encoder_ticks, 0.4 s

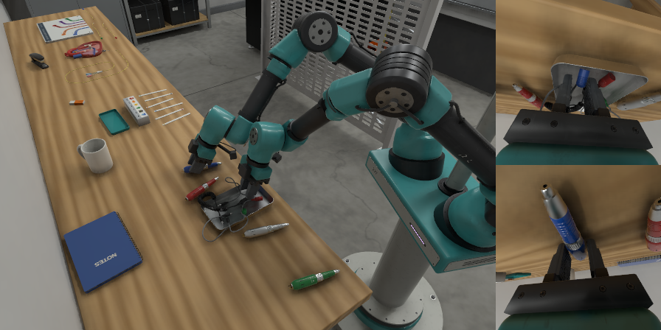R joints -1 50 95 -72 16 58, 801 -223 23, 49 4 -87, -8 100 0, 29. L joints -32 54 103 -60 38 105, 642 -75 29, 30 13 -95, -40 92 0, 23. Camera 759 630 783, -12 -73 -67, -98 18 -1
2037,2614,3124,1227,2233,2713,29,1689,2664,3216,1369,2482,3241,23

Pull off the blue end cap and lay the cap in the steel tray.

2037,2614,3124,1227,2234,2712,38,1689,2664,3216,1370,2482,3240,24
